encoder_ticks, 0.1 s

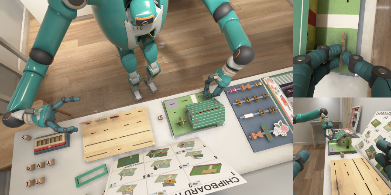R joints 9 52 24 70 138 -94 3, 396 -447 1002, 41 91 2, 91 -41 5, 103, tips 0 -60 146, 12 59 147, -12 60 147. L joints 52 34 -29 80 67 -85 20, 544 132 847, 10 -41 -91, -96 21 -20, 0, tips 0 7 145, 12 -8 146, -12 -8 146. Torso joints 482. Base. Camera 657 -251 1524, -33 14 -93, 47 88 -3
2145,2641,2324,2849,3616,983,2080,103,0,-60,146,12,59,147,-12,60,147,2639,2440,1719,2961,2805,1079,2275,0,0,7,145,12,-8,146,-12,-8,146,482,0,0,2048

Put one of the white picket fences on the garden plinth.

2125,2681,2302,2887,3578,1015,2081,81,0,-49,146,12,49,147,-12,49,147,2640,2440,1719,2962,2805,1078,2275,0,0,8,145,12,-9,146,-12,-9,146,482,0,0,2048
